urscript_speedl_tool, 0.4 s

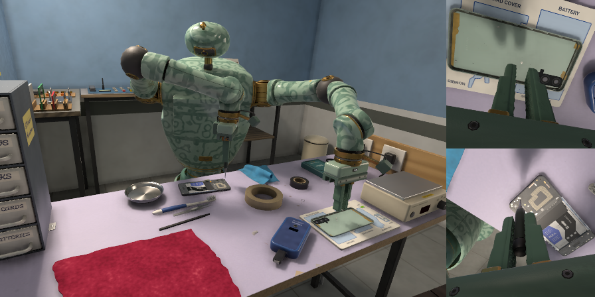R 26 324 813, -1 100 -1, -20 -1 -98, 11. L 327 366 615, 2 100 -8, -88 -2 -47, 12. Base. Camera 419, 2 34 94, 100 -5 0

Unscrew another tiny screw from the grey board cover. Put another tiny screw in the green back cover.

speedl(in_tool([0.002, -0.001, 0.015, 0.00, 0.00, 0.00]), a=5) # right
rq_move(255) # right
speedl(in_tool([0.000, 0.000, 0.000, 0.00, 0.00, 0.00]), a=5) # left
rq_move(227) # left
set_base([0.000, 0.000, 0.000])
